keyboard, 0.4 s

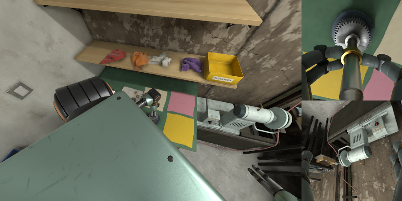R 491 527 -73, 42 82 38, -66 -1 75, 126, tips 0 -75 146, 12 74 147, -12 74 147. L 22 759 371, 0 100 -1, 7 1 100, 25, tips 0 23 129, 12 -19 131, -12 -19 131. Base. Head 49 57. Camera 1689, 0 84 54, 100 0 0

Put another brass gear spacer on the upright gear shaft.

L> z18 thumb 0 9 1 index 0 -9 0 middle 0 -10 0
